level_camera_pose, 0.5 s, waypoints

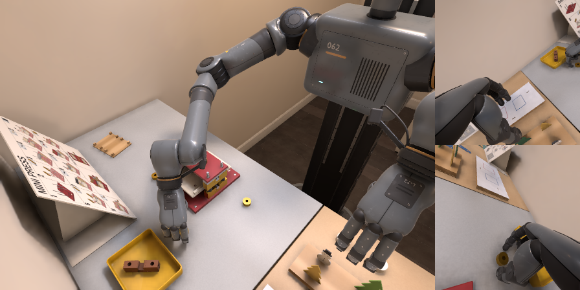R -118 647 359, -2 100 1, 9 1 -100, 20, tips 17 20 124, 26 71 125, 6 44 75, -13 40 66. L 225 411 217, -1 100 1, 71 0 71, 58, tips 17 -9 124, 27 -84 125, 6 -84 125, -16 -84 121. Base. Camera 666, -2 68 73, 100 3 0
R470662340498600501509501400020t500500500i500500500m500500500r500500500 L556603304499600501571500571058t500500500i500500500m500500500r500500500 B500500500

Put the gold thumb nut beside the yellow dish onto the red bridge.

R470663340498600500511501401009t500507500i500490500m500500499 Lt500501500m500501500 B500500501
